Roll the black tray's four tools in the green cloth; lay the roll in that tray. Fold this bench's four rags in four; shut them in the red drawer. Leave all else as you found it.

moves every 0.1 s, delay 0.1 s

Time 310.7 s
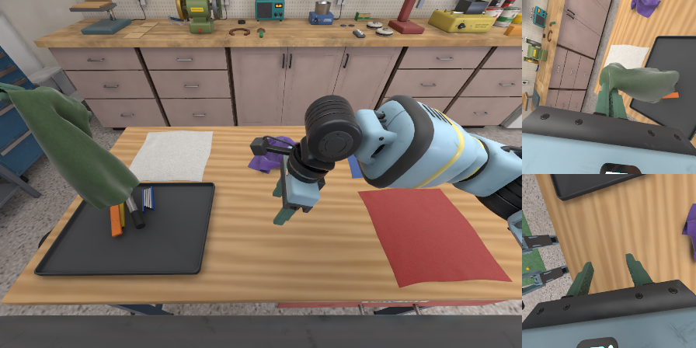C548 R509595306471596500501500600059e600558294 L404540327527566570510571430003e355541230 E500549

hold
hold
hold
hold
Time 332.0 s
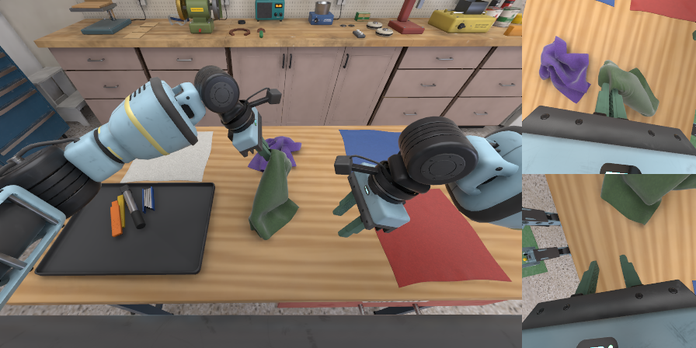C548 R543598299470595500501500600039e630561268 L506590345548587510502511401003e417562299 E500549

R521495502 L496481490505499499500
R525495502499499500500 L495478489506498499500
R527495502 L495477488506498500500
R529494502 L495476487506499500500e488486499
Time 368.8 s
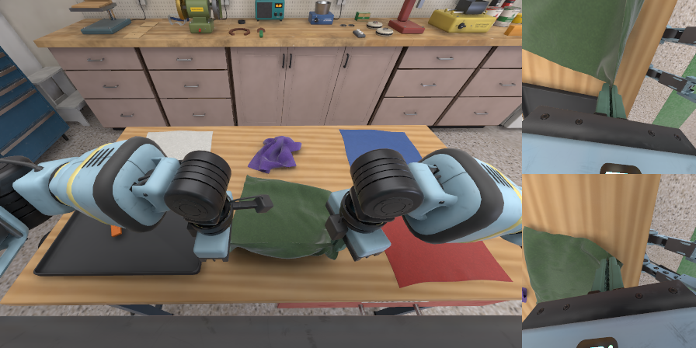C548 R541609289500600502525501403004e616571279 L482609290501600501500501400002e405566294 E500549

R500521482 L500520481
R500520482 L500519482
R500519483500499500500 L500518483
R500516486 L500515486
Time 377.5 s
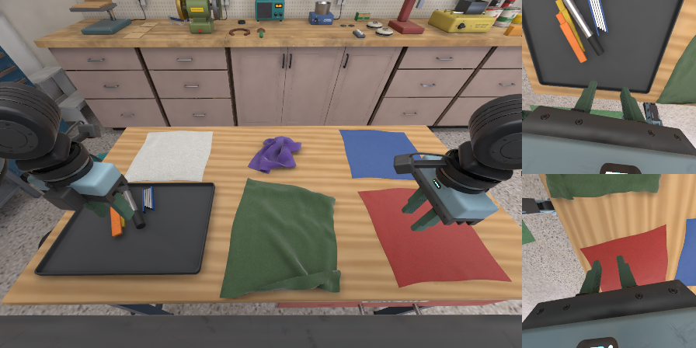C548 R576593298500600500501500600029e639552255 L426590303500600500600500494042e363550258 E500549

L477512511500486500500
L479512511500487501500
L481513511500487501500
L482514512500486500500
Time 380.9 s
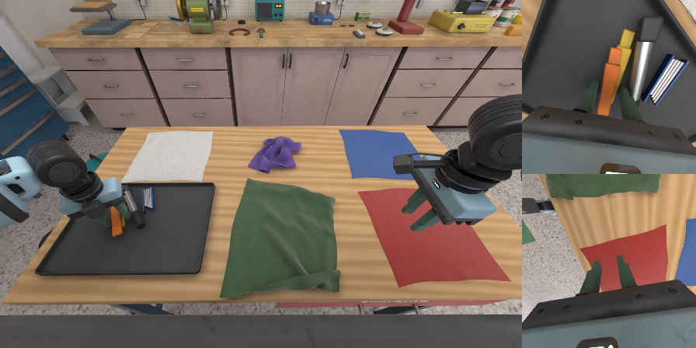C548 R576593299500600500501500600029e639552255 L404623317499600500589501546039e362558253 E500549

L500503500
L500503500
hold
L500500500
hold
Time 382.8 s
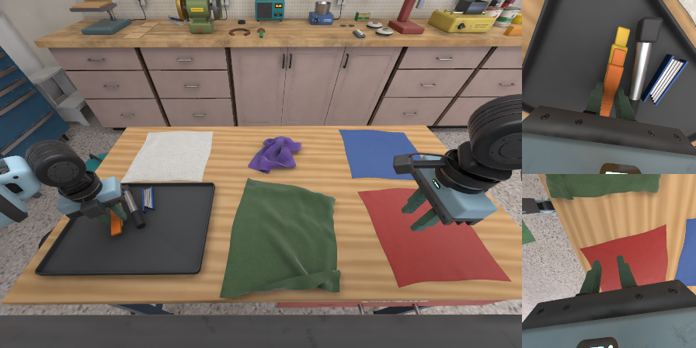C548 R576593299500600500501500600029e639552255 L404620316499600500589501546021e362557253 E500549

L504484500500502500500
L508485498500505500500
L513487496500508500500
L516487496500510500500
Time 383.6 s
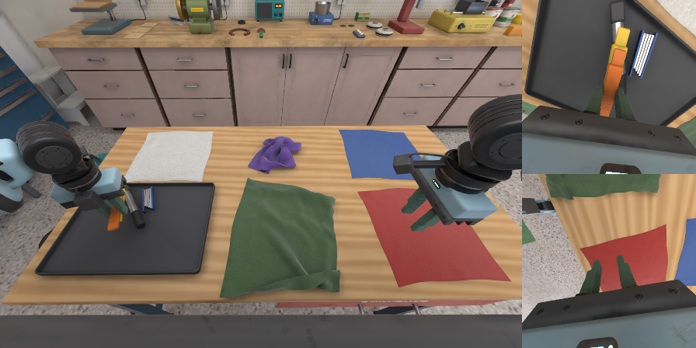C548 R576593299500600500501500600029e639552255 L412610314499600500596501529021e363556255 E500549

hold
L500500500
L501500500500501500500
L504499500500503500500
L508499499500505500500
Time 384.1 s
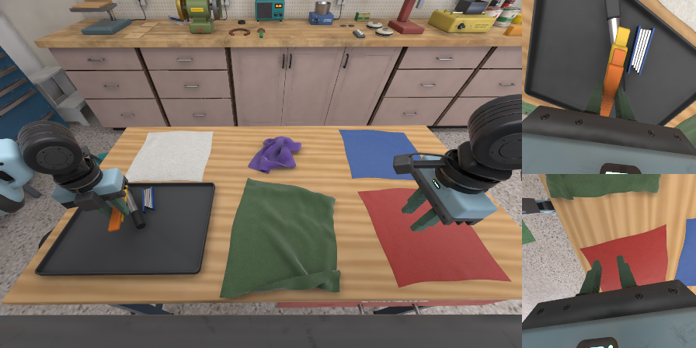C548 R576593299500600500501500600029e639552255 L413610314499600500596500527021e363556256 E500549

L512498498500508500500
L515498498500510500500
L517498498500511500500
L519499497500512500500
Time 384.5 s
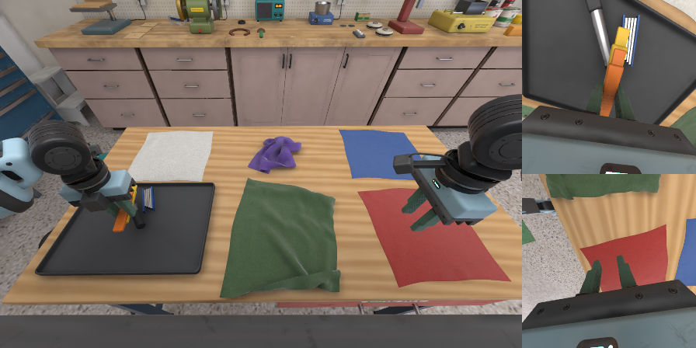C548 R576593299500600500501500600029e639552255 L419610313499600500599501514021e365557259 E500549

L521499497500513500500
L523498497500515500500
L525498497500516500500e509500515
L526498497500517499500
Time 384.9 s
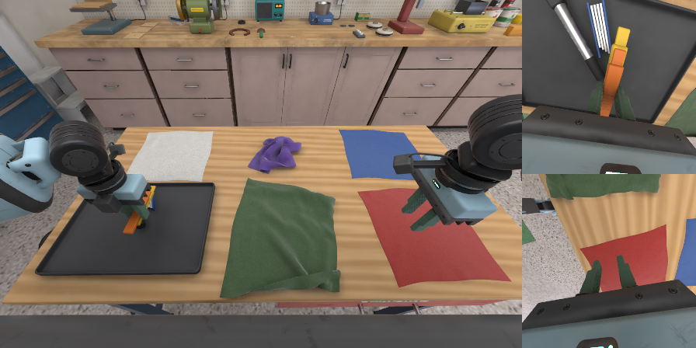C548 R576593299500600500501500600029e639552255 L431609312499600501599501489021e369558265 E500549

L527498496500518499500
L526498496499518500500
L527498497500517500500
L528499497500518500500
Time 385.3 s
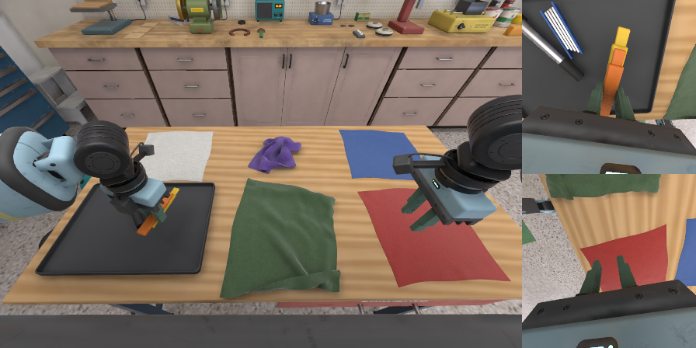C548 R576593299500600500501500600029e639552255 L441608311500600500594500466021e374560272 E500549

L527499496500518500500
L527499496500518500500
L526500497500517500500
L525500497500516500500
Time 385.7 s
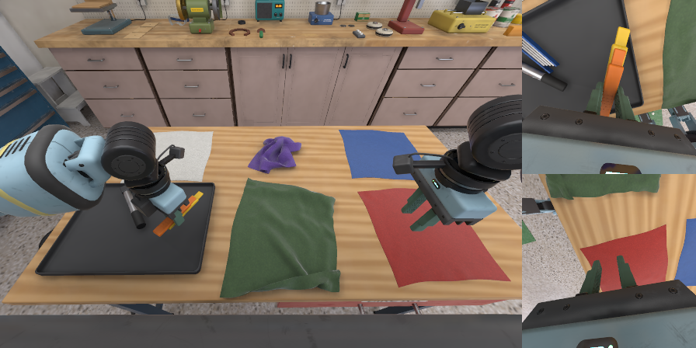C548 R576593299500600500501500600029e639552255 L452608309500600500582500442021e382561280 E500549

L524500497500516500500
L525500497500517500500
L525500497500517500500e519499516
L525501497500518500500e520499515
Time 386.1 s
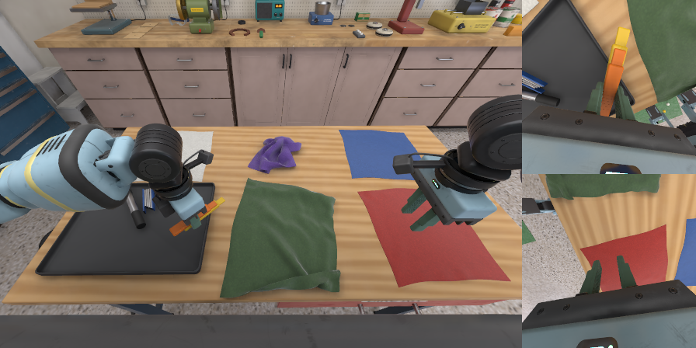C548 R576593299500600500501500600029e639552255 L463608308499600500565501424021e390562286 E500549

L526502497500518500500e521501514
L527502498500519500500
L527503497500519500500
L527503497500519499500
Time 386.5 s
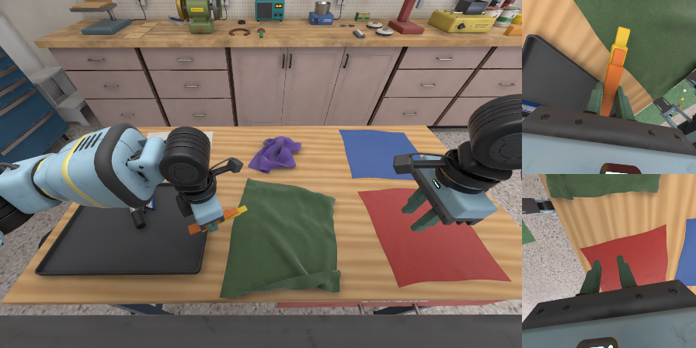C548 R576593299500600500501500600029e639552255 L475609306499600500541501409021e400563292 E500549

L526503497500518499500
L525504498500517500500
L524505498500516500500
L524505498500515500500
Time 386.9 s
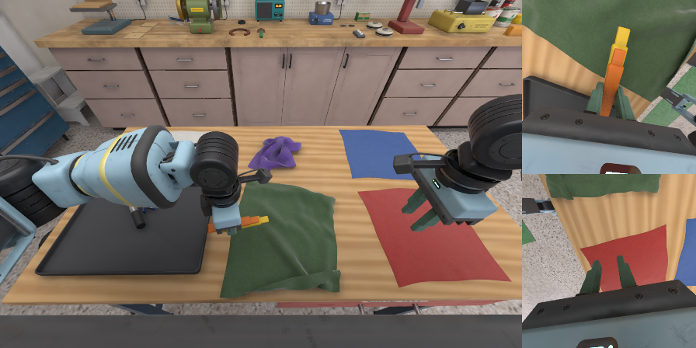C548 R576593299500600500501500600029e639552255 L487611305499600500513500401021e410564296 E500549

L523505498500514500500
L521505499500512500500
L519507499500510500500
L518509499500508500500
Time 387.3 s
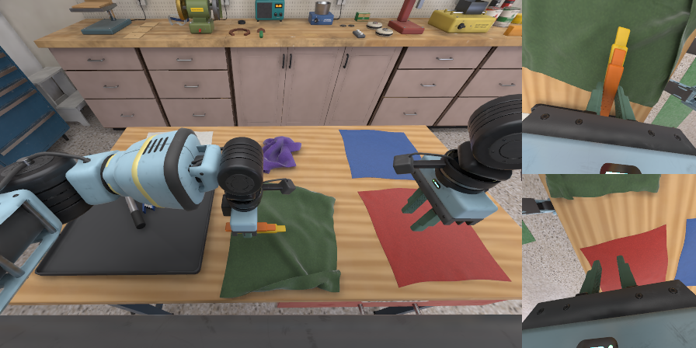C548 R576593299500600500501500600029e639552255 L495613305499600500497500400021e419565299 E500549

L517514500500507500500
L516518500500506499500
L513518500500505499500
L509515500501503500500
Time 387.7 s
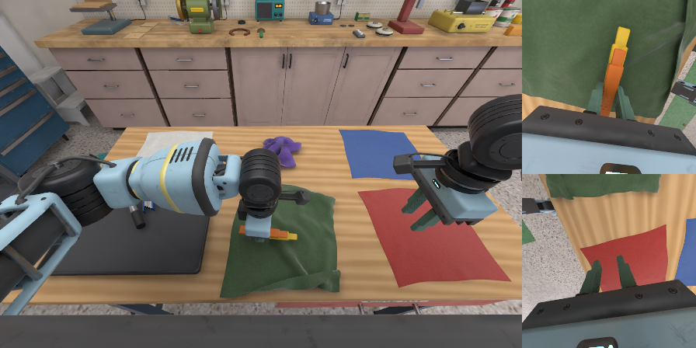C548 R576593299500600500501500600029e639552255 L501620305499600500488500401021e425568299 E500549

L505508500500502500500
L502502500
hold
hold
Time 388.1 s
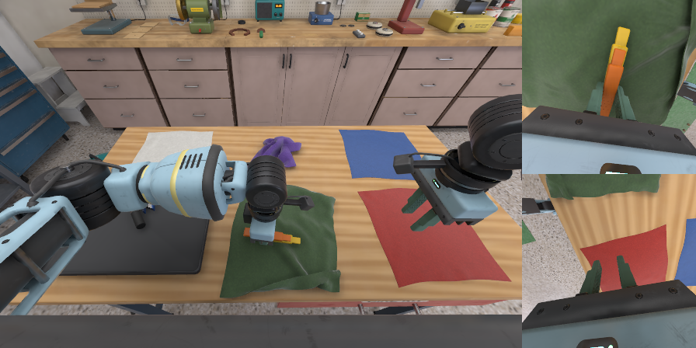C548 R576593299500600500501500600029e639552255 L503622305499600500486500401021e427569299 E500549

L500500500
L500501500
L500502500
L500503500
L500503500
L500503500
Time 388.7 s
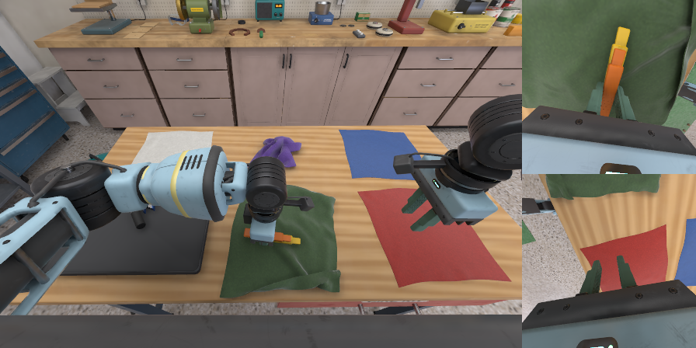C548 R576593299500600500501500600029e639552255 L503623305499600500486500401021e427570299 E500549

L500503500
L500503500
L500502500
L500502500
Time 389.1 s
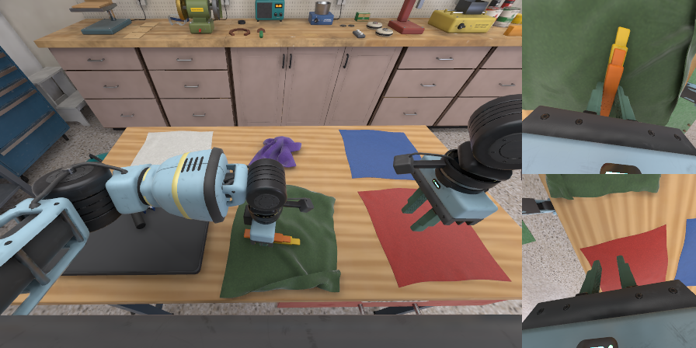C548 R576593299500600500501500600029e639552255 L503625305499600500486500401021e427570299 E500549

L500503500
L500500500
hold
hold
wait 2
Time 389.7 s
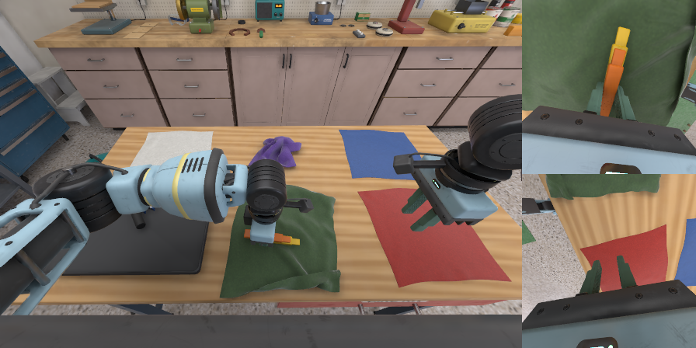C548 R576593299500600500501500600029e639552255 L503625305499600500486500401021e427570299 E500549

hold
L500500500500500500513
hold
hold
hold
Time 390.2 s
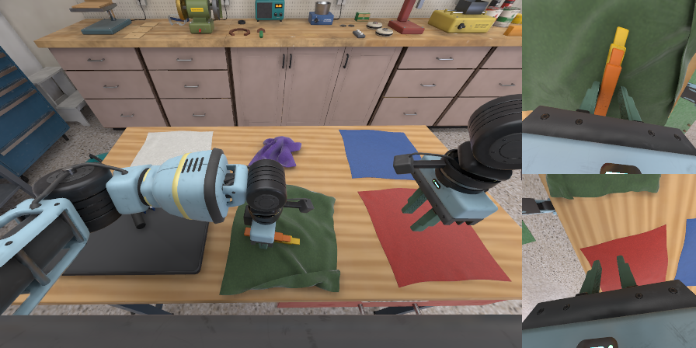C548 R576593299500600500501500600029e639552255 L503625305499600500486500401034e427570299 E500549

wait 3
L500493500
L500486500
L500481500
L499481500
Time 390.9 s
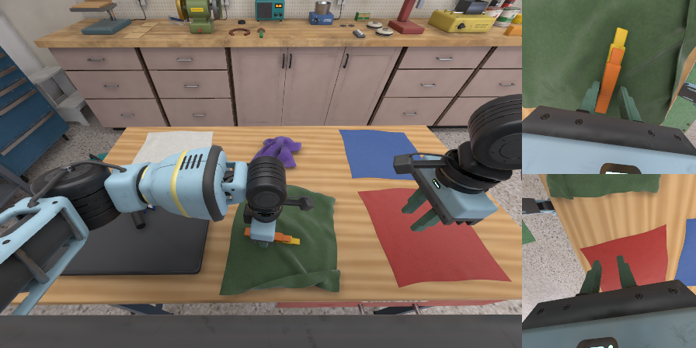C548 R576593299500600500501500600029e639552255 L503621305499600500486500401034e427568299 E500549

L498484500500499500500
L497487501500497500500
L494489502500495500500
L489490502500492500500
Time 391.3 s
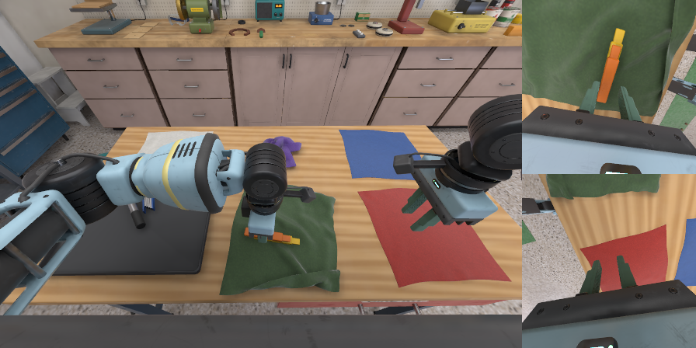C548 R576593299500600500501500600029e639552255 L501614305499600500490500400034e425565300 E500549

L484490503500489500500
L482491504500487500500
L480492505500485501500
L477492505500483501503
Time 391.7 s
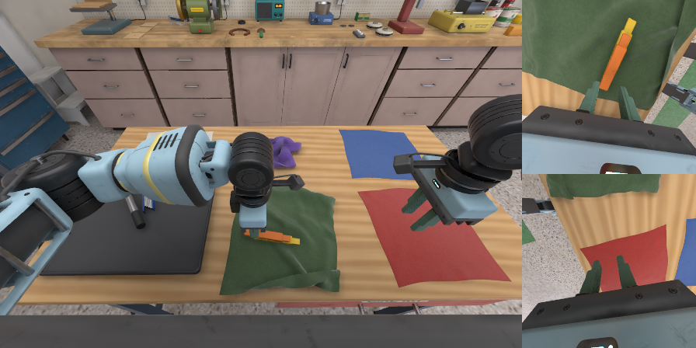C548 R576593299500600500501500600029e639552255 L495610306499600500506500400034e418564299 E500549

L475493505500482500500
L474494506500481500500
L474495506500480500500
L474496506500481500500
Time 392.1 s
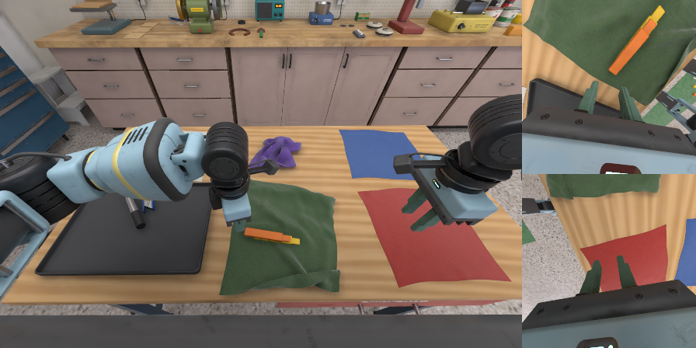C548 R576593299500600500501500600029e639552255 L484607309499600500533500406037e408564296 E500549

L475497506500482500500e478495491
L475497506500482501500
L476498505500483501500
L478500505500484500500
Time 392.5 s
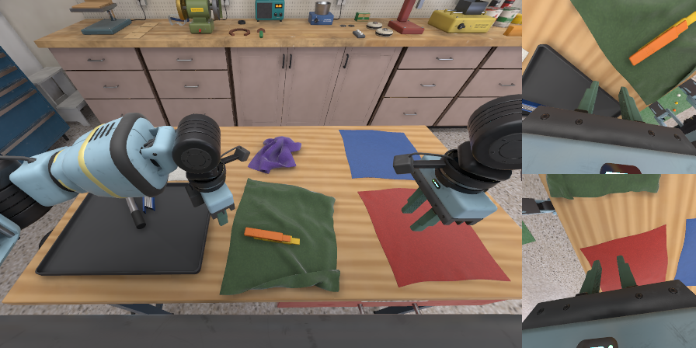C548 R576593299500600500501500600029e639552255 L473606312499600500558501418037e399562292 E500549

L479500506500485500500
L478500506500485500500
L477500506500485500500
L477500506500485500500
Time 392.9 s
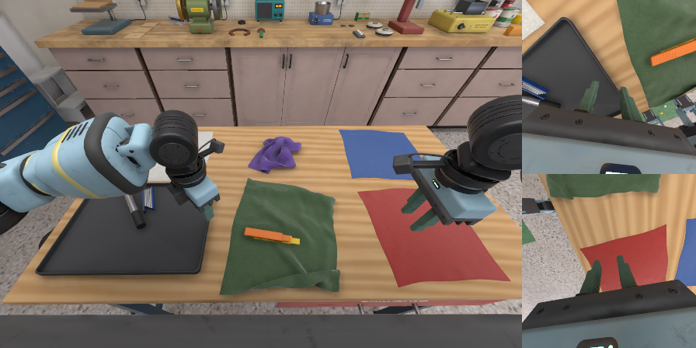C548 R576593299500600500501500600029e639552255 L464606314499600500575501434037e392562287 E500549

L477500506500485500500
L477500506500485500500
L477500507500485500500
L477500507500484501500
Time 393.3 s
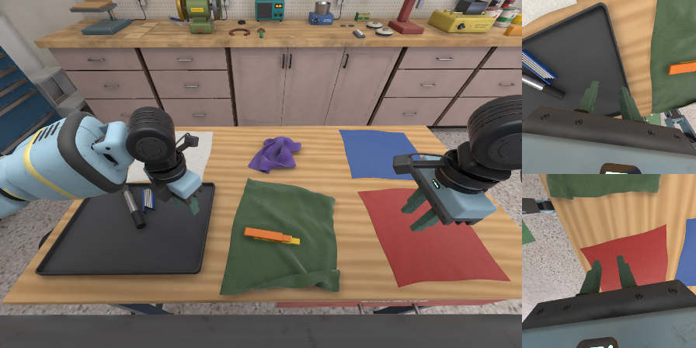C548 R576593299500600500501500600029e639552255 L454606316499600500588500453037e385562282 E500549

L477500507500484501500
L477500507500485500500
L477500507500485500500
L478500507501486500500
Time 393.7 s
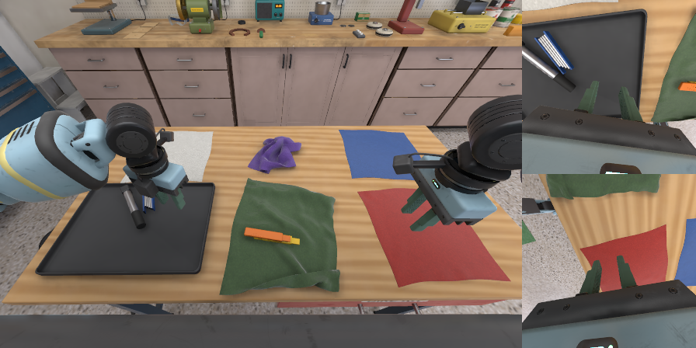C548 R576593299500600500501500600029e639552255 L444606319499600499597501475037e380561278 E500549

L479500507501486500500
L479500507500486500500e490494491
L480500507500486500500
L481500507500487500500
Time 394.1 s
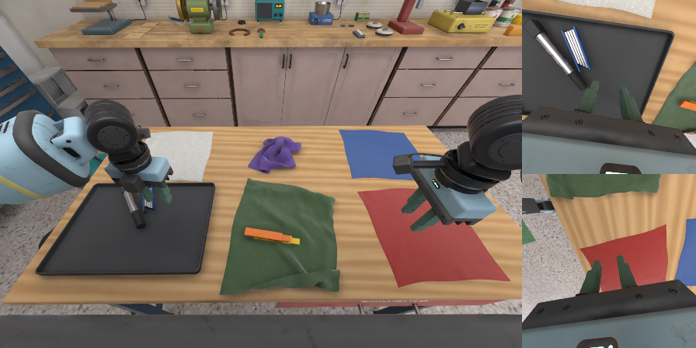C548 R576593299500600500501500600029e639552255 L434606322499600500600501496037e375559273 E500549

L483501507500487500500
L483502508500487501500
L483505509500487501500
L483508509500487500500
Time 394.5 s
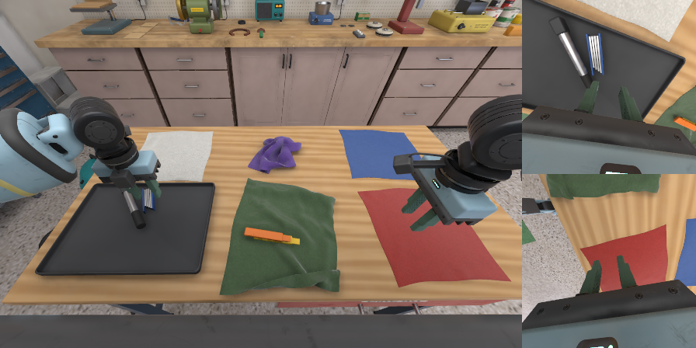C548 R576593299500600500501500600029e639552255 L426607326499600499598501518037e374559271 E500549

L484510509500488500500
L485510508501489500500
L488510507501491500500
L492508505500493500500
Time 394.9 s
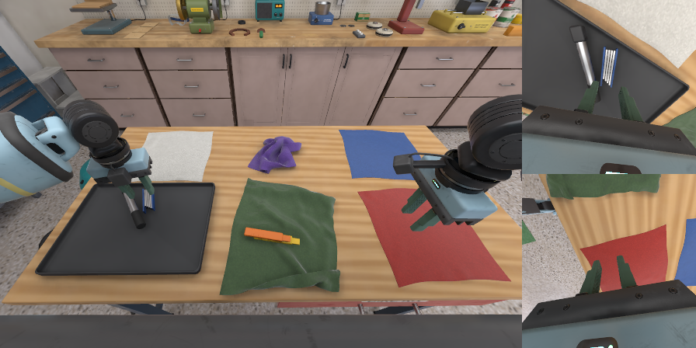C548 R576593299500600500501500600029e639552255 L420610329499600500595501532037e372560269 E500549

L496504503
hold
hold
hold
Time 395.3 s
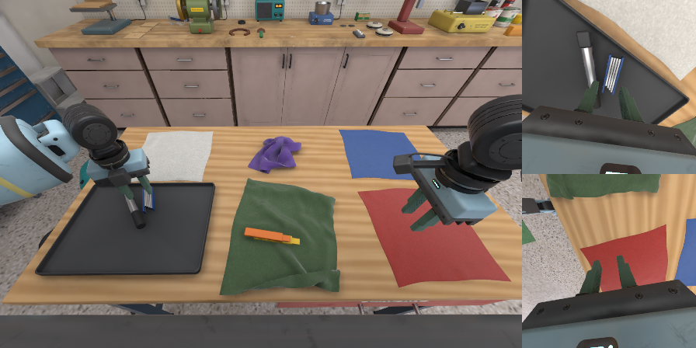C548 R576593299500600500501500600029e639552255 L419612330499600500593501536037e373561269 E500549

L500503502
L500507505500499500497
L501510506
L501510505
L500510503
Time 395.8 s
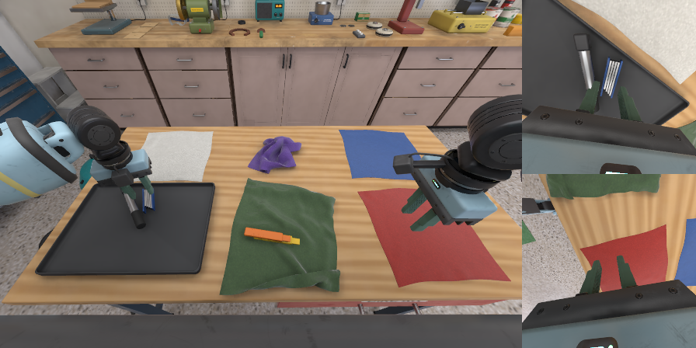C548 R576593299500600500501500600029e639552255 L419615332499600499593501537034e374562271 E500549

L500509501
L500507501
L500505501
L500503500
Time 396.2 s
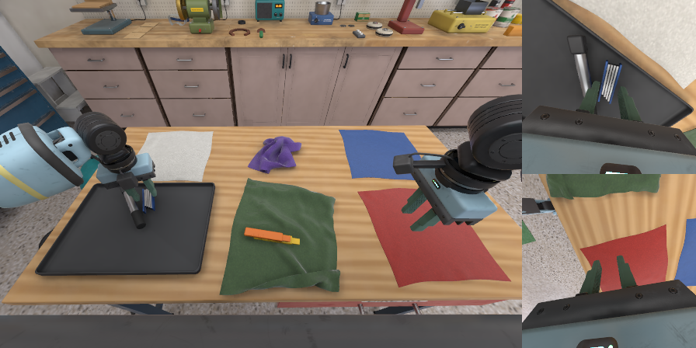C548 R576593299500600500501500600029e639552255 L419619333499600499593501537034e374564271 E500549

hold
hold
hold
L500501500
L500503500
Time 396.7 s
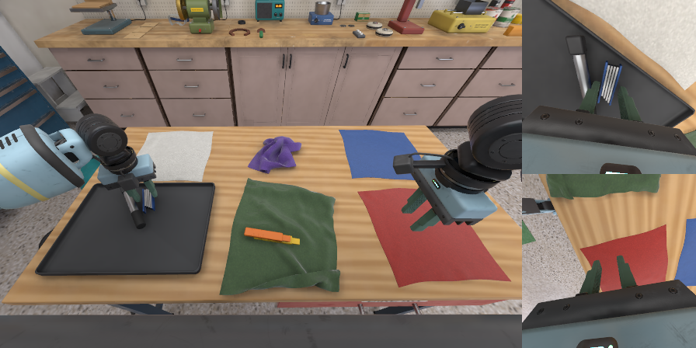C548 R576593299500600500501500600029e639552255 L419619333499600500593501537034e374564271 E500549

L500504500
L500504500
L500504500
L500505500
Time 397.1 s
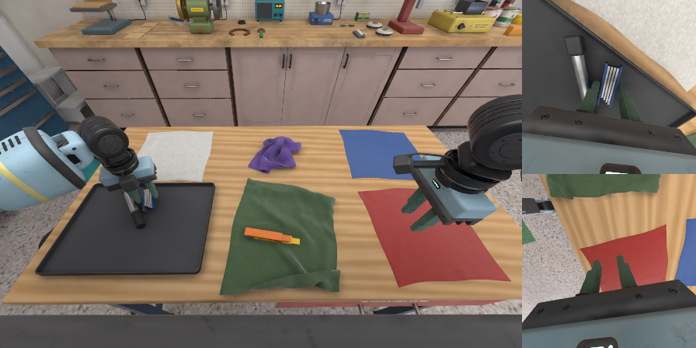C548 R576593299500600500501500600029e639552255 L419621333499600499593501537034e374564271 E500549

L500505500
L500504500
hold
L501501500
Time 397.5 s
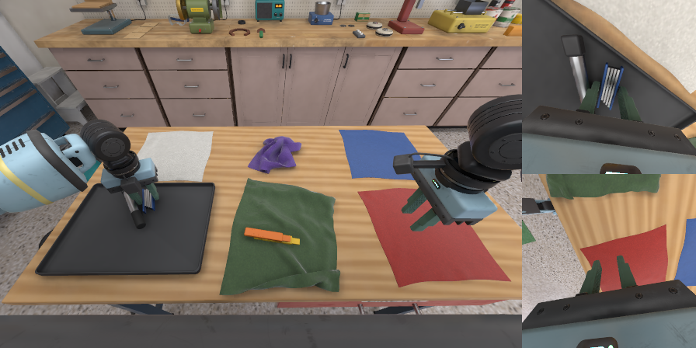C548 R576593299500600500501500600029e639552255 L419622333499600499593501537034e375565270 E500549

hold
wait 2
L499500500500500500466
hold
L500500500
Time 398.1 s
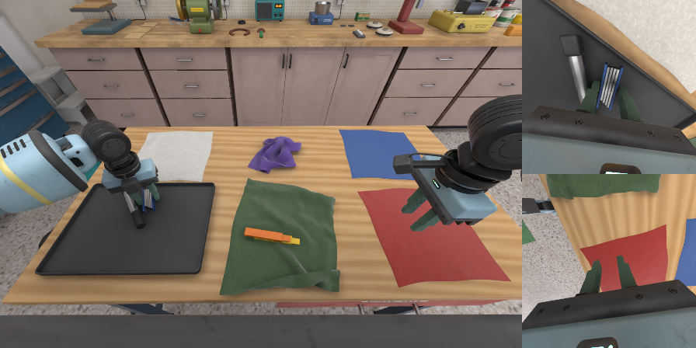C548 R576593299500600500501500600029e639552255 L419623333499600499593501537028e375565270 E500549

hold
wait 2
L500494500
L500488499
L500483499
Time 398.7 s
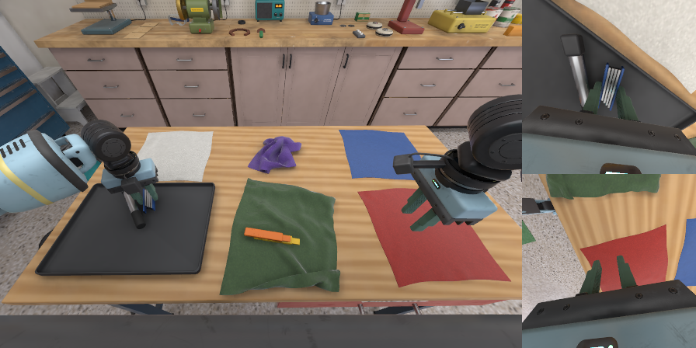C548 R576593299500600500501500600029e639552255 L419621333499600499593501537027e374564270 E500549

L500483498e497490500
L501486498500501500500
L502489497500502500500
L506492496500505500500
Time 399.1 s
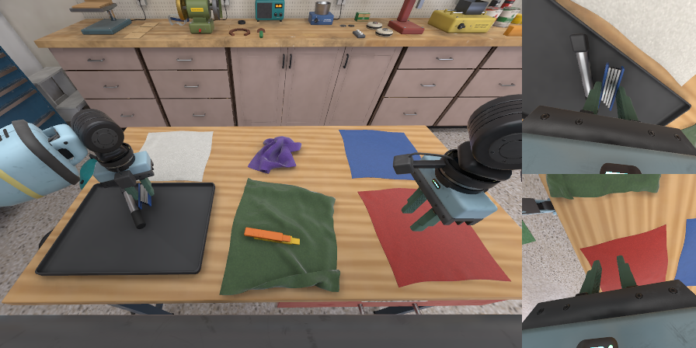C548 R576593299500600500501500600029e639552255 L419614332499600500593501536027e373561270 E500549

L510492495500507500500
L515492494500510500500
L518493494500512500500
L520494493499514500500
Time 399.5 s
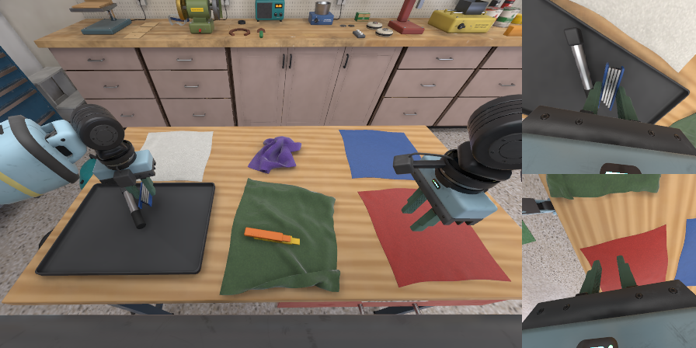C548 R576593299500600500501500600029e639552255 L424611330499600500597501525027e375561272 E500549

L522494493499516500500
L525494492500518500500
L527495492500518500500
L528495491500519500500
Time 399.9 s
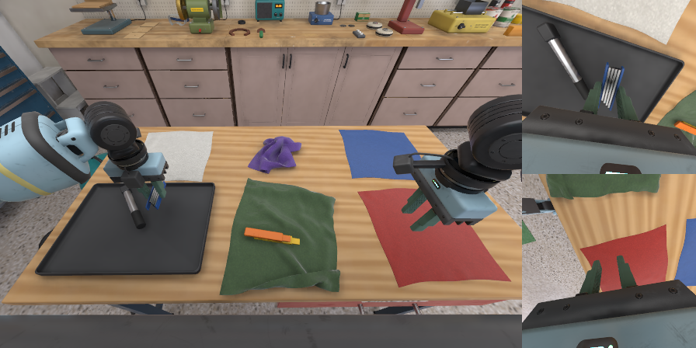C548 R576593299500600500501500600029e639552255 L434609326499600500600501500027e378561276 E500549

L528496491500519499500
L529497491500519499500
L529497491499519500500e514499514
L528498491499518500500e515498514
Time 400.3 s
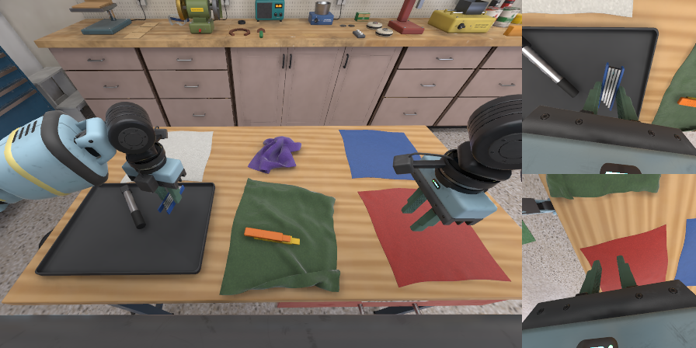C548 R576593299500600500501500600029e639552255 L446607323499600500596501472027e384562281 E500549

L526498492500517500500
L526499492500516500500
L525500492500515499500
L525500492500515499500
